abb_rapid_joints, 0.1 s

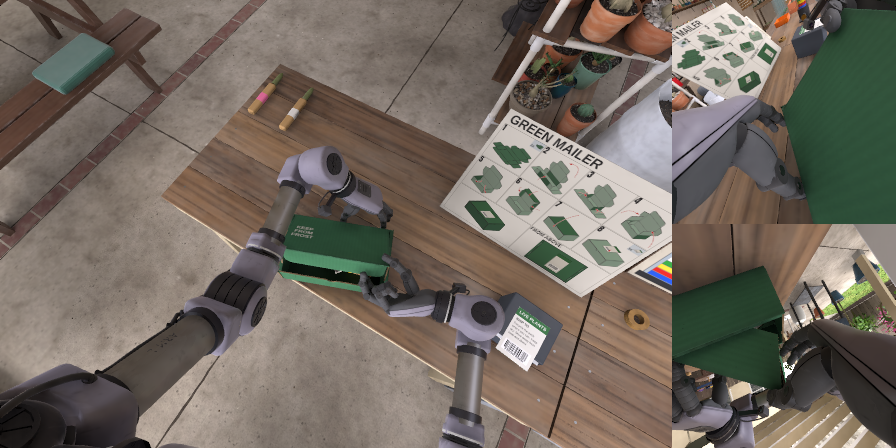R joints -6 4 89 -100 86 -41, 387 -20 148, 53 84 14, -64 50 -59, 50, tips 16 17 124, 24 85 126, 5 79 124, -11 40 62, -27 38 56. L joints 27 -3 63 -145 87 107, 515 39 69, -14 -2 -99, -24 97 1, 88, tips 14 5 124, 25 -98 126, 5 -99 126, -11 -40 66, -27 -38 59. Torso joints 684. Base. Camera 213 17 811, 34 11 -93, 31 -95 0
T_ROB_R: MoveAbsJ [-6.3,3.6,89.3,-99.9,86.1,-41.0], vmax, fine, tool0;
T_ROB_R: g_MoveTo 50.2;
T_ROB_R: Set_thumb [15.6,16.5,124.4];
T_ROB_R: Set_index [23.9,84.8,125.7];
T_ROB_R: Set_middle [5.0,78.5,124.3];
T_ROB_R: Set_ring [-11.4,40.2,62.2];
T_ROB_R: Set_little [-27.1,37.6,56.4];
T_ROB_L: MoveAbsJ [27.0,-2.7,63.1,-145.5,87.2,107.0], vmax, fine, tool0;
T_ROB_L: g_MoveTo 87.9;
T_ROB_L: Set_thumb [14.0,4.7,124.1];
T_ROB_L: Set_index [25.2,-97.7,125.6];
T_ROB_L: Set_middle [5.0,-98.7,125.6];
T_ROB_L: Set_ring [-11.3,-39.8,65.9];
T_ROB_L: Set_little [-27.2,-38.1,59.0];
Set_torso [683.7];
Set_base [0.0,0.0,0.0];

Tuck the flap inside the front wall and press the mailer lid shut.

T_ROB_R: MoveAbsJ [-6.3,3.5,89.2,-100.1,86.1,-41.0], vmax, fine, tool0;
T_ROB_R: g_MoveTo 29.9;
T_ROB_R: Set_thumb [15.5,23.4,123.3];
T_ROB_R: Set_index [23.2,76.2,125.0];
T_ROB_R: Set_middle [5.0,75.1,123.9];
T_ROB_R: Set_ring [-11.4,40.2,59.5];
T_ROB_R: Set_little [-27.1,37.6,55.1];
T_ROB_L: MoveAbsJ [27.0,-2.7,63.1,-145.5,87.2,107.1], vmax, fine, tool0;
T_ROB_L: Set_thumb [15.0,3.7,124.3];
T_ROB_L: Set_index [25.1,-98.5,125.3];
T_ROB_L: Set_middle [5.0,-98.1,125.6];
T_ROB_L: Set_ring [-11.5,-39.7,65.9];
T_ROB_L: Set_little [-27.5,-38.0,59.1];
